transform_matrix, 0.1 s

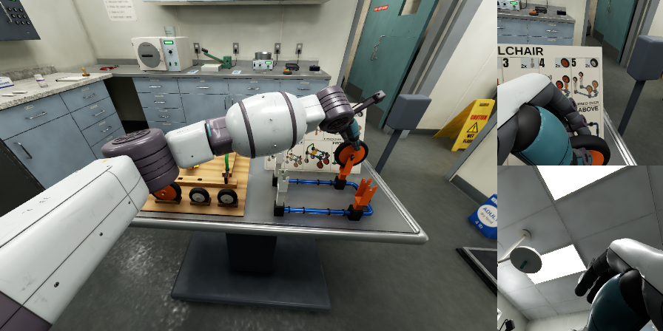R 599 -557 308, 57 81 13, 0 -16 99, 50, tips 22 23 153, 30 93 155, 6 93 154. L 836 -327 202, 2 -62 -78, -100 1 -4, 11, tips 22 -42 153, 33 -74 154, 9 -74 154. Base. Head 3 36. Camera 263 5 510, 81 4 -59, 5 -100 0
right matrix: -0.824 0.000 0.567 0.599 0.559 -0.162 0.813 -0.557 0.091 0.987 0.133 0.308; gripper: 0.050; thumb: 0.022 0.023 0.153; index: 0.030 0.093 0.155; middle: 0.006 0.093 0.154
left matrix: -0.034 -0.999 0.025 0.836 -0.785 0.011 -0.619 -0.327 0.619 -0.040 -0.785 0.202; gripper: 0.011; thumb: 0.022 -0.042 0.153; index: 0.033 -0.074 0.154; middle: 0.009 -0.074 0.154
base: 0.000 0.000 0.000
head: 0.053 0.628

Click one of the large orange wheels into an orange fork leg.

right matrix: -0.824 -0.001 0.567 0.599 0.559 -0.162 0.813 -0.557 0.091 0.987 0.134 0.308; gripper: 0.051; index: 0.030 0.094 0.155; middle: 0.006 0.094 0.155
left matrix: -0.033 -0.999 0.024 0.836 -0.785 0.011 -0.620 -0.327 0.619 -0.040 -0.784 0.187; gripper: 0.000; thumb: 0.026 -0.078 0.137; index: 0.031 -0.056 0.147; middle: 0.007 -0.056 0.145
head: 0.050 0.630
